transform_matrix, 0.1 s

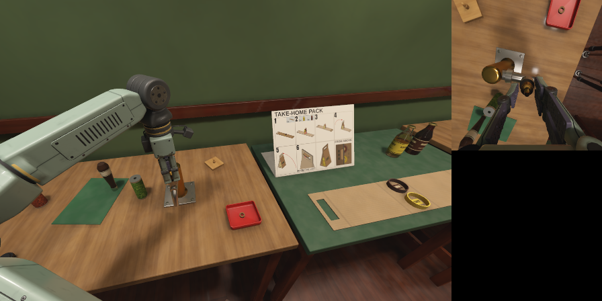R 655 61 991, 0 0 -100, -98 -18 0, 31. Base. Camera 241 -19 1362, 78 -18 -60, -22 -98 0
matrix: 0.179 -0.984 0.003 0.655 -0.984 -0.179 -0.003 0.061 0.004 -0.002 -1.000 0.991; gripper: 0.031
base: 0.000 0.000 0.000

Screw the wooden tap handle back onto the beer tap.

matrix: 0.297 -0.955 0.003 0.655 -0.955 -0.297 -0.003 0.061 0.004 -0.002 -1.000 0.997
